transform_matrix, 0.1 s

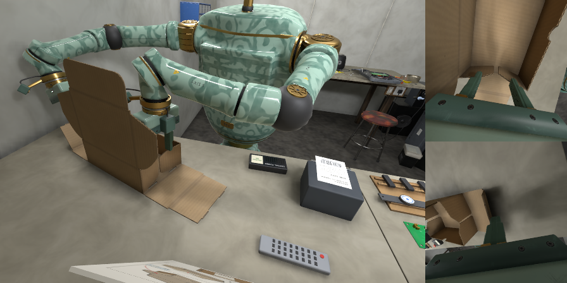R 544 -354 70, -4 40 -92, 6 -91 -40, 0. L 509 -2 85, 0 -1 -100, -100 -4 0, 61. Base. Camera 819 359 414, -72 -46 -53, -57 82 6
right matrix: 0.998 0.056 -0.036 0.544 0.065 -0.915 0.399 -0.354 -0.010 -0.401 -0.916 0.070; gripper: 0.000
left matrix: 0.041 -0.999 0.004 0.509 -0.999 -0.041 -0.012 -0.002 0.012 -0.004 -1.000 0.085; gripper: 0.061
base: 0.000 0.000 0.000

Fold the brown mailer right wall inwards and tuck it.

right matrix: 0.998 0.056 -0.039 0.543 0.068 -0.875 0.479 -0.329 -0.007 -0.480 -0.877 0.056
left matrix: 0.043 -0.999 0.000 0.509 -0.999 -0.043 -0.009 -0.001 0.009 0.001 -1.000 0.076; gripper: 0.062
